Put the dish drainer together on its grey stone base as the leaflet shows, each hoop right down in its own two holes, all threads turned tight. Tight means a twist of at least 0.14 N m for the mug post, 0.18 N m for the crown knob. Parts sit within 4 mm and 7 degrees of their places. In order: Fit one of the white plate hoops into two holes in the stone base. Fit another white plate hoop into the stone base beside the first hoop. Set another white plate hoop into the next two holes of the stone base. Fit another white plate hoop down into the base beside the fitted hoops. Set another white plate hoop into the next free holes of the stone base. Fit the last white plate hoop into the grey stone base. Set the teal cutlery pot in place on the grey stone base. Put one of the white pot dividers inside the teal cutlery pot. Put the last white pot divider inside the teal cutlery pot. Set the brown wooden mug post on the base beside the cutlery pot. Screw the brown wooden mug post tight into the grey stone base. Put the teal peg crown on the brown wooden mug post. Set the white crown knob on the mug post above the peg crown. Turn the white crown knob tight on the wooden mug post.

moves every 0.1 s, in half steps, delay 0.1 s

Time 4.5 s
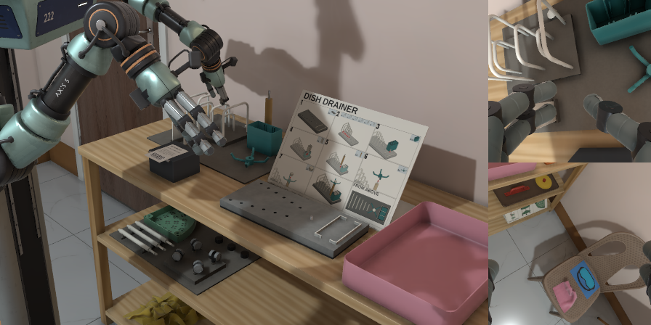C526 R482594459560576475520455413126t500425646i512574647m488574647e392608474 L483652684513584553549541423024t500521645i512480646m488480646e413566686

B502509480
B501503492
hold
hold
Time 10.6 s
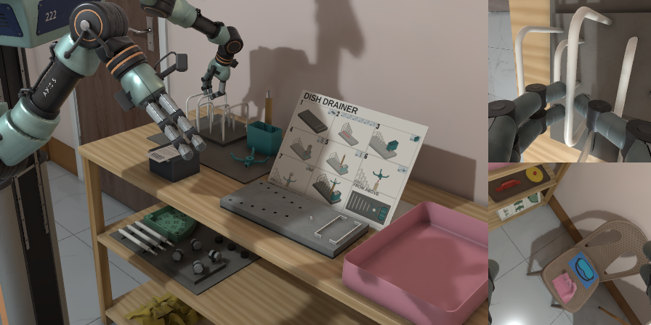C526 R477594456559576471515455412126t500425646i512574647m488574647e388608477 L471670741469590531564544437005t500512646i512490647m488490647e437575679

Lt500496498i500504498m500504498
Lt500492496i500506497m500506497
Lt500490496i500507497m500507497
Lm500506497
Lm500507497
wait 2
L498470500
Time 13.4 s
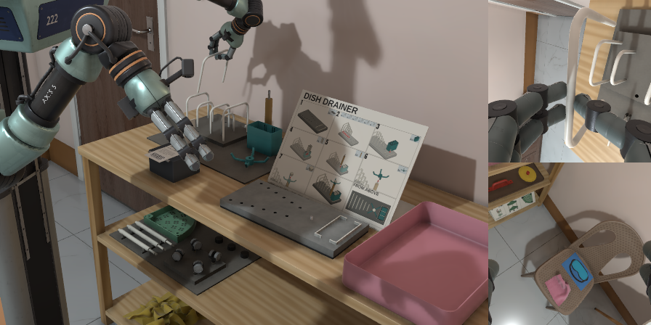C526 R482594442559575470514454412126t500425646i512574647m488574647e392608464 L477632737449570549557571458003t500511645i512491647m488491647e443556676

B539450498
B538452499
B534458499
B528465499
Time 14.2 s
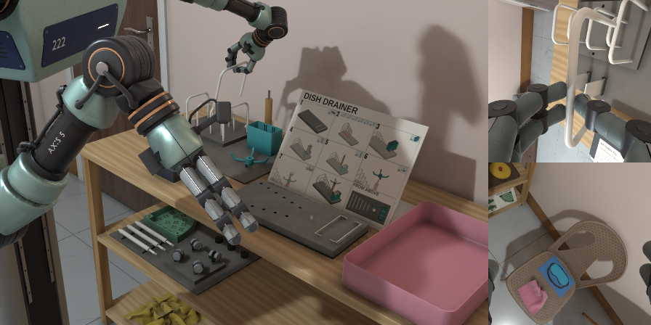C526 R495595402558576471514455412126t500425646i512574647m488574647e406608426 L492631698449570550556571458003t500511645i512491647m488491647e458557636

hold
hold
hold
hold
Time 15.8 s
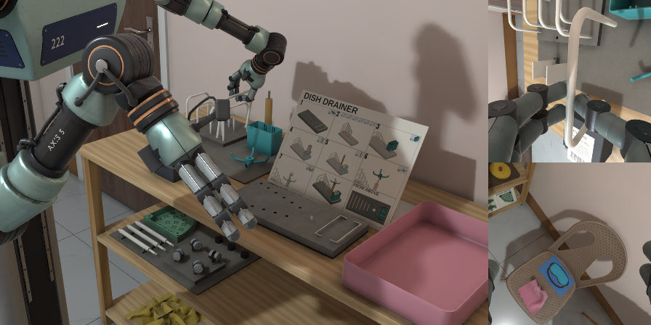C526 R495594404558576470514455412126t500425646i512574647m488574647e406608426 L495649676457576549555565448003t500511645i512491647m488491647e453564634

L523516402489500493500
L523508402489498493500
L521504404489496493500
L521502402489496493500
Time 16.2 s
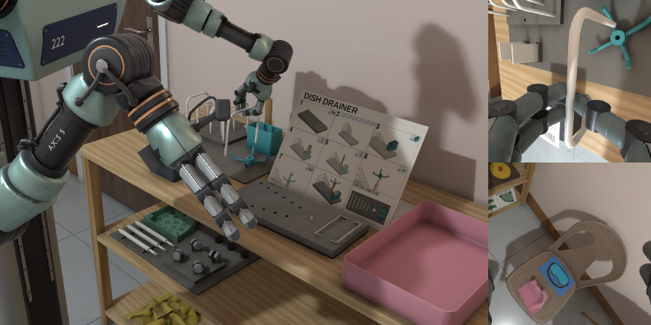C526 R495594404558576470514455412126t500425646i512574647m488574647e406608426 L500653655462582543559557443003t500511645i512491647m488491647e452569632

L515502401491496493500t500491496i500507497m500506498
L511502401491494493500
L503506400491494493500
L497510405493494495500
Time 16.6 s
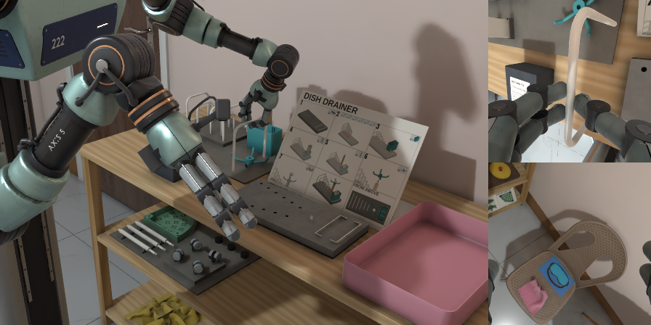C526 R495594404558576470514455412126t500425646i512574647m488574647e406608426 L504654634465586536564550442003t500511645i512491647m488491647e451576628

L491512416494494495500
L489512436496494498500
L492506467
L495500489498500500500
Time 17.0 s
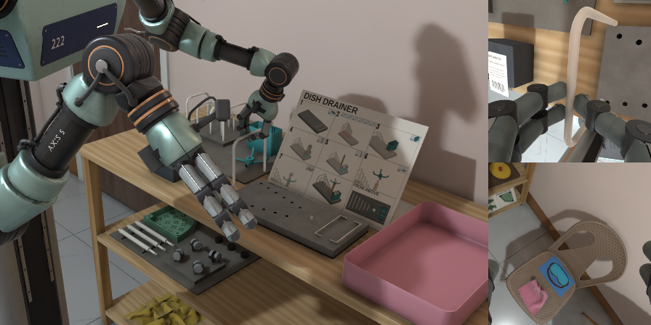C526 R495594404558576470514455412126t500425646i512574647m488574647e406608426 L503657618466588531567547443003t500511645i512491647m488491647e449584622

hold
hold
L498498500
hold
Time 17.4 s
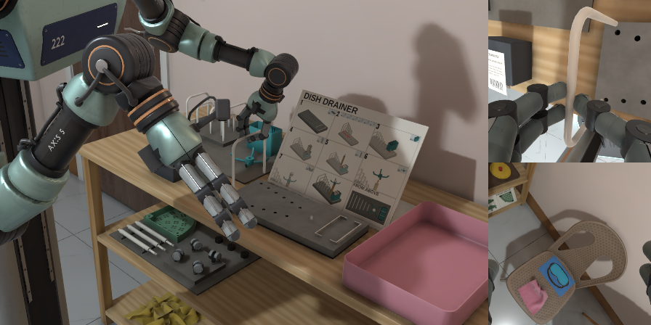C526 R495594404558576470514455412126t500425646i512574647m488574647e406608426 L503657618466589531567546442003t500511645i512491647m488491647e449585622

L496508496
L495526487502498502500
L496532485
L495522491
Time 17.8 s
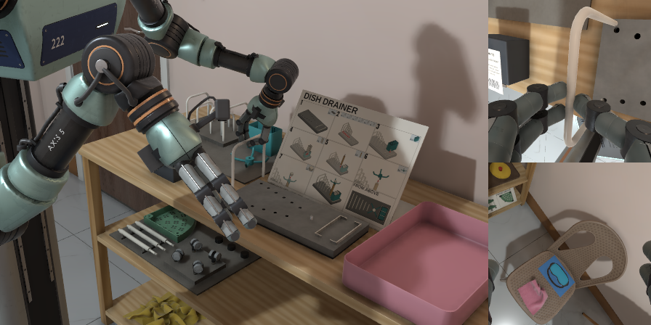C526 R495594404558576470514455412126t500425646i512574647m488574647e406608426 L502661616464588531567547443003t500511645i512491647m488491647e449588619

L494512497
L494508497
L492506497
L494504497
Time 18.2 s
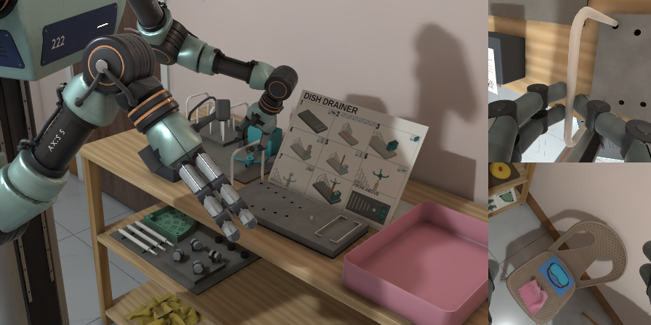C526 R495594404558576470514455412126t500425646i512574647m488574647e406608426 L502664615464588531567547443003t500511645i512491647m488491647e448591616

L496504498
L498504500
hold
hold
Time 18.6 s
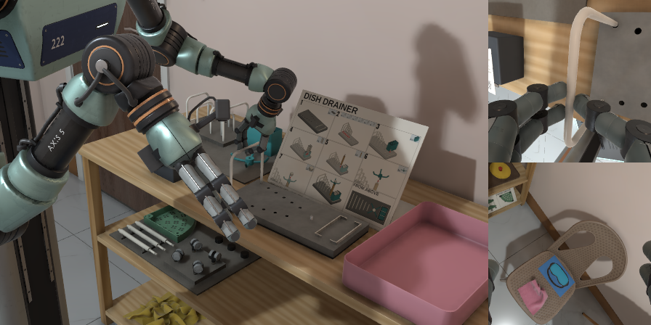C526 R495594404558576470514455412126t500425646i512574647m488574647e406608426 L501665615464588531567547443003t500511645i512491647m488491647e448592615

hold
L498506500
L498512500
L500514498
L500514498
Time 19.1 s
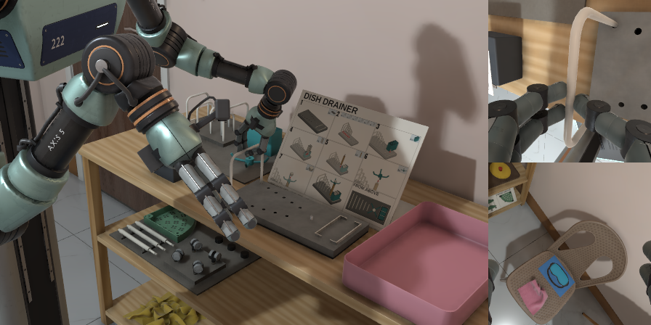C526 R495594404558576470514455412126t500425646i512574647m488574647e406608426 L501667615464588531567547443003t500511645i512491647m488491647e448593614

hold
hold
hold
hold
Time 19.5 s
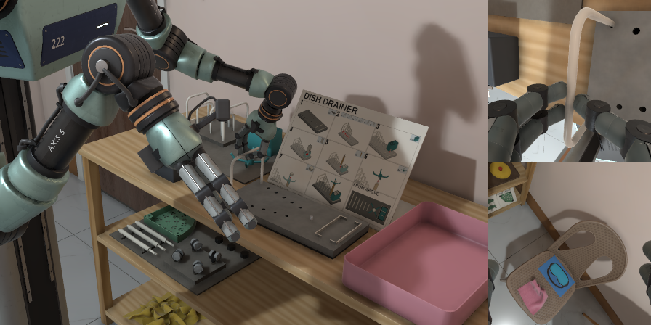C526 R495594404558576470514455412126t500425646i512574647m488574647e406608426 L502669615464588531567547443003t500511645i512491647m488491647e448594612

hold
hold
L500500502
hold
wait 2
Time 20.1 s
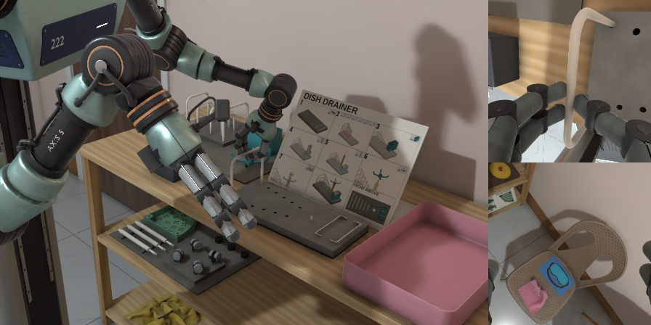C526 R495594404558576470514455412126t500425646i512574647m488574647e406608426 L502669615464588531567547443003t500511645i512491647m488491647e448594612

hold
Lt500496499i500504499m500504499
R498498500 Lt500501500i500501500m500501500
Lt500502500i500498500m500499500
Lt500503500i500497500m500497500
Lt500503500i500496500m500496500
Lt500506500i500492500m500492500
hold
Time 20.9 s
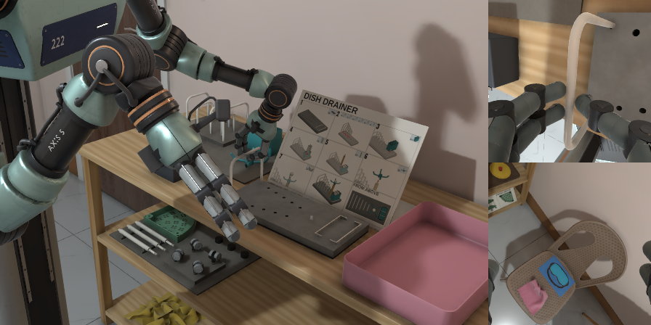C526 R495594404558576470514455412126t500425646i512574647m488574647e406608426 L502669615464588531567547443009t500514645i512488647m488488647e448594612

Lt500503500m500496499
hold
hold
L503486494
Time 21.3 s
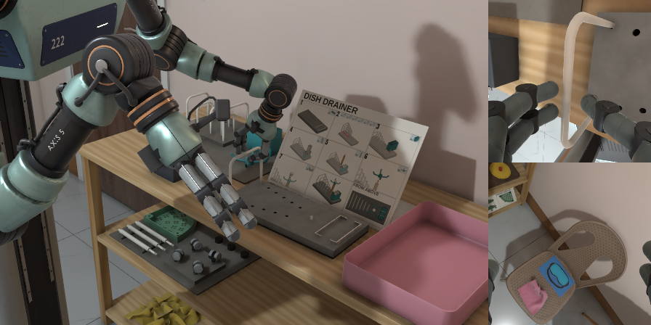C526 R495594404558576470514455412126t500425646i512574647m488574647e406608426 L502669615464588531567547443020t500519645i512482647m488482647e448594612

L512464487
L520448498500502500500
L524446523504504500500
L518460552506506501500
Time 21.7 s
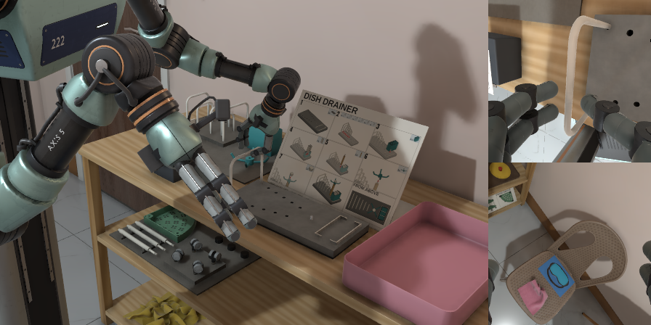C526 R495594404558576470514455412126t500425646i512574647m488574647e406608426 L505663614465588531567547443020t500519645i512481647m488482646e450592614

L511482582508506501500
L505496597510506503500
L503498601510506503500
L502496591508504501500
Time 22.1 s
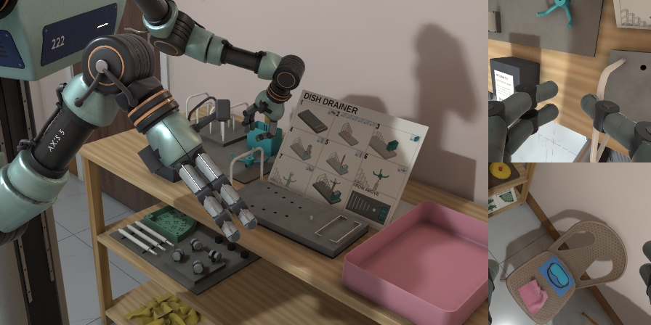C526 R495594404558576470514455412126t500425646i512574647m488574647e406608426 L508659630465586538564552443020t500519645i512481647m488482646e453586620

L502496573508504501500
L501496548
L500496520
hold
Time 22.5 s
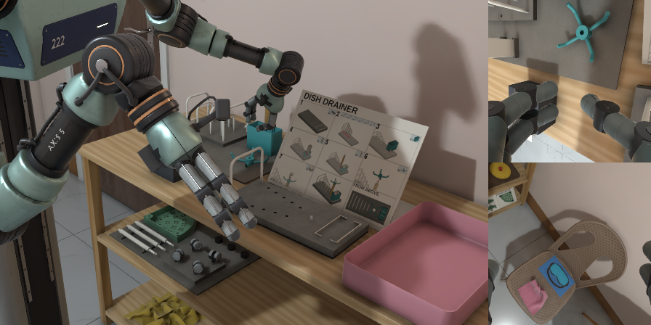C526 R495594404558576470514455412126t500425646i512574647m488574647e406608426 L509658647465583543562555444020t500519645i512481647m488482646e455582623

L496498498
hold
B498503500
B493512499
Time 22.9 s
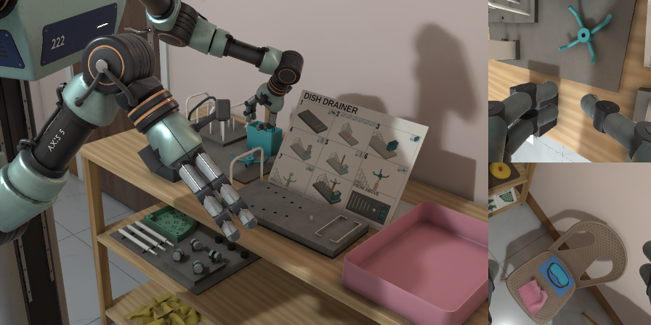C526 R495594404558576470514455412126t500425646i512574647m488574647e406608426 L509658647465583543562555444020t500519645i512481647m488482646e455582623

B485524499
B477536498
B471545498
B469550498
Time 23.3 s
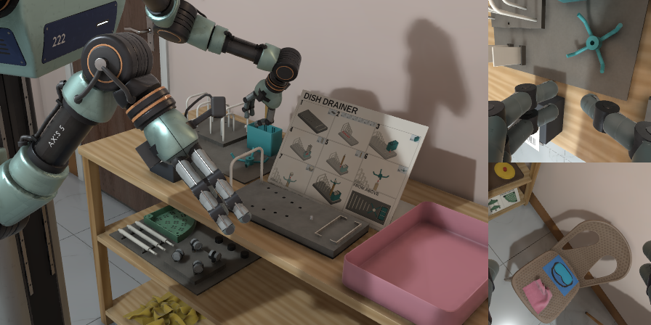C526 R492595411558576471514455411126t500425646i512574647m488574647e403608436 L507658655465583544561556444020t500519645i512481647m488482646e452581633

B468551498
B469548498
B473543498
B479533499
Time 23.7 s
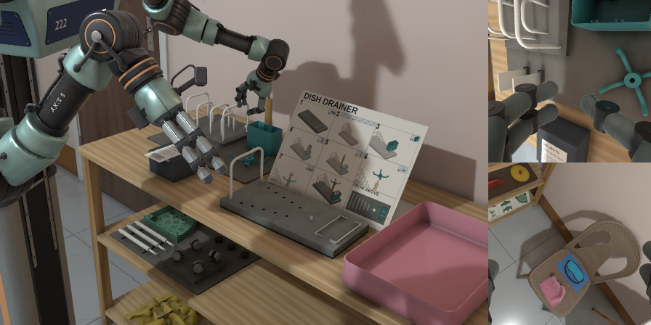C526 R485594439558575469513454412126t500425646i512574647m488574647e397608460 L501659682465583543561555443020t500519645i512481647m488482646e447582657

B487522499
B494509500
hold
hold
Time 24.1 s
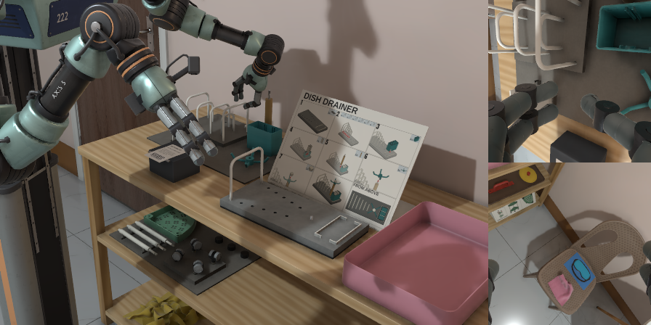C526 R482594451558575469513454412126t500425646i512574647m488574647e394608471 L499659693466583543561555443020t500519645i512481647m488482646e445582669

hold
hold
hold
hold
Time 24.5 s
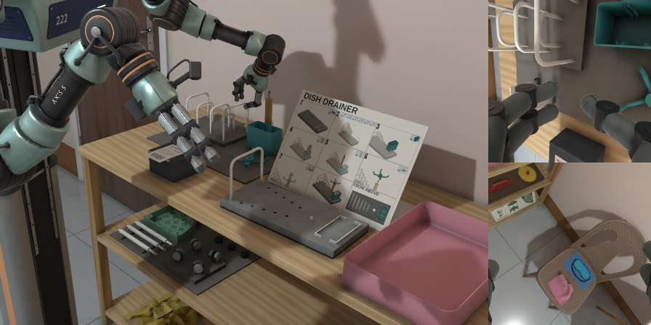C526 R483595448558576470513455412126t500425646i512574647m488574647e394608472 L500658691465583544561555443020t500519645i512481647m488482646e445582668

hold
hold
hold
L501496530496500500500
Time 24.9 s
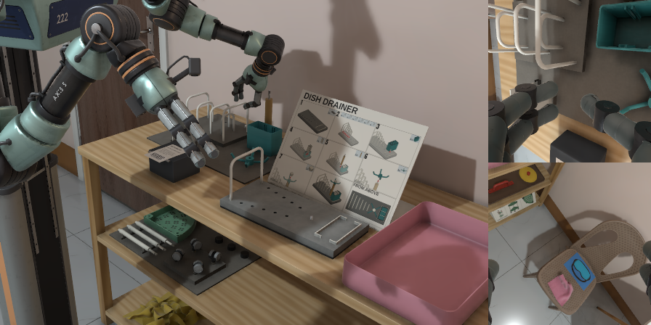C526 R482594449558576470513455412126t500425646i512574647m488574647e394608472 L499659692465583543561555443020t500519645i512481647m488482646e445582669

L502496567492498499500
L505494595488498499500
L504494603485500494500
L499500595485500492500
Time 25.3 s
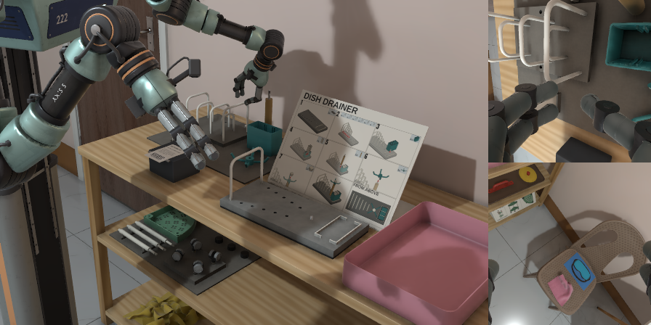C526 R482594449558576470513455412126t500425646i512574647m488574647e394608472 L500658704465585539561552441020t500519645i512481647m488482646e448578670

L492506570489500493500
L492506535494500495500
hold
hold
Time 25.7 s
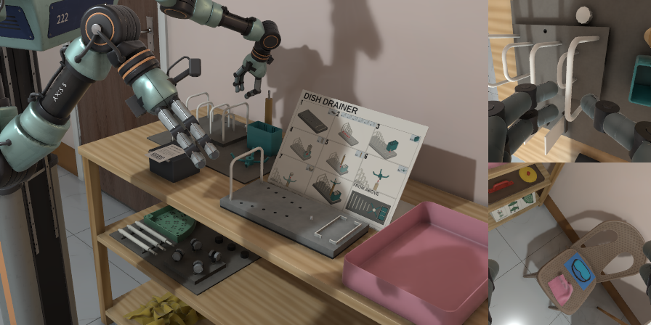C526 R483594449558576470513455412126t500425646i512574647m488574647e394608472 L500660719469590531564544437020t500519645i512481647m488482646e452574671

hold
L484514496
L469532492498498498500
L464540494
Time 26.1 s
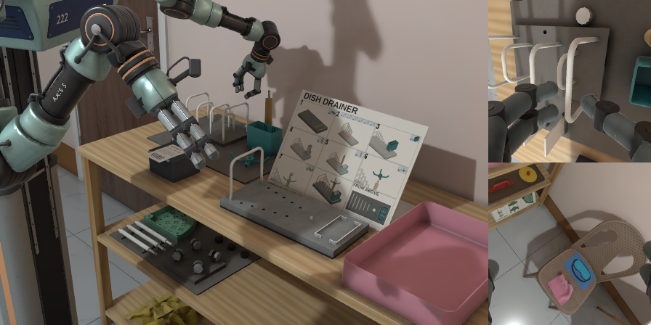C526 R483594449558576470513455412126t500425646i512574647m488574647e394608472 L499661719469590531564544437020t500519645i512481647m488482646e451575671

L470538501
L477536505
L483532508
L492520503
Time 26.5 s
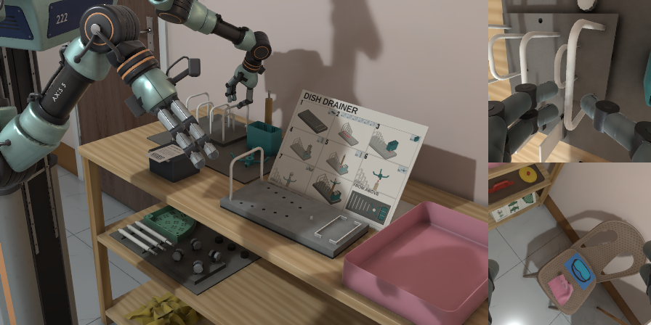C526 R482594449558576470513455412126t500425646i512574647m488574647e394608472 L493669720469590530565543437020t500519645i512481647m488482646e449578670

hold
hold
Lt500496500i500505499m500504500
L496496500t500495500i500506499
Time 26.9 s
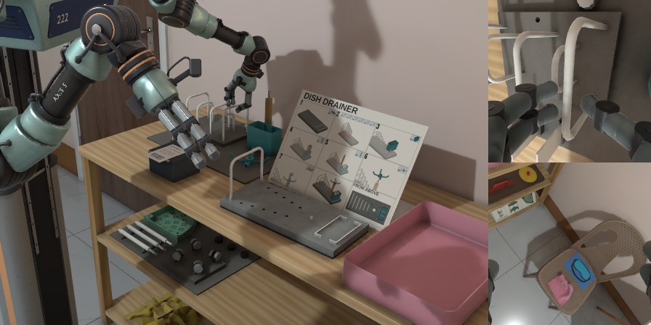C526 R483594449558576470513455412126t500425646i512574647m488574647e394608472 L492672720469590530565543437020t500519645i512481647m488482646e450579668

Lt500495500i500506500m500504500
Lt500495500i500505500m500505500
Lt500495500i500505500
Lt500495500i500505500m500505500
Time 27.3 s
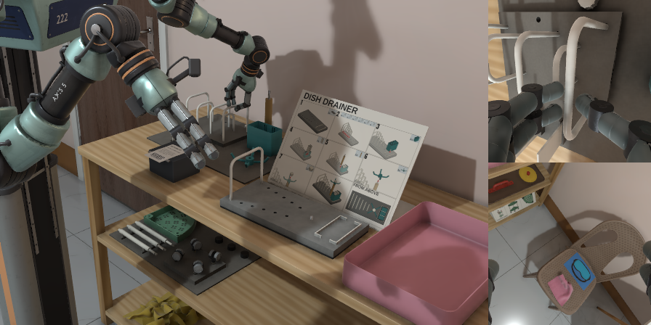C526 R482594449558576470513455412126t500425646i512574647m488574647e394608472 L492672720469590530565543437009t500513645i512487647m488487646e450579668

Lt500499500i500501500m500505500
Lt500498499i500502499m500502499
Lt500494497i500505498m500503498
Lt500490496i500507497m500505497
Lt500491496
Lt500491496i500507497m500506498
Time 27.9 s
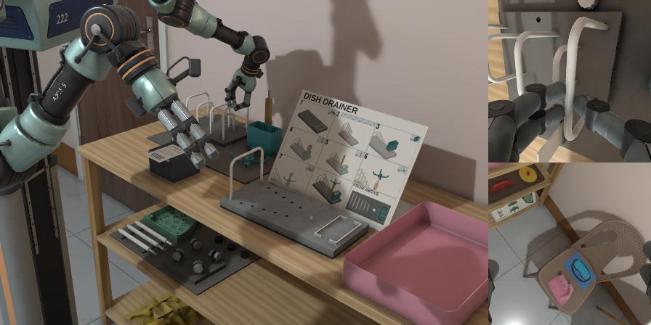C526 R482594449558576470513455412126t500425646i512574647m488574647e394608472 L492672720469590530565543437004t500511645i512490647m488489646e450579668

hold
hold
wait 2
L496496498
hold
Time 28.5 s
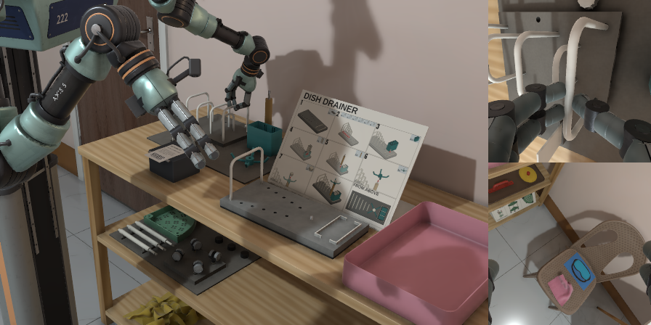C526 R483594449558576470513455412126t500425646i512574647m488574647e394608472 L492672720469590530565543437004t500510645i512490647m488489646e450579668

L496496500
hold
hold
L498470500
